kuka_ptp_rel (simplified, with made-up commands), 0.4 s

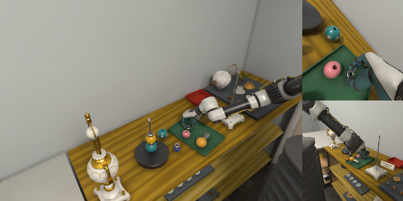R joints -19 46 84 14 -40 57, 329 -577 25, 0 0 -100, 76 -65 0, 23, tips 15 27 124, 24 65 126, 6 65 125, -10 40 63, -21 39 57. Torso joints 443. Base. Camera 578 289 855, -4 -82 -58, -99 9 -6

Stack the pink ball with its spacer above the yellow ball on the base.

PTP_REL {A1 -6.00, A2 8.48, A3 13.05, A4 1.09, A5 -7.68, A6 10.16}
GRIP(8.0)
SET_thumb({thumb_x 0.1, thumb_y 1.3, thumb_z -0.1})
SET_ring({ring_x 0.1, ring_y -0.1, ring_z -2.8})
SET_little({little_x -0.4, little_y 0.1, little_z -2.1})
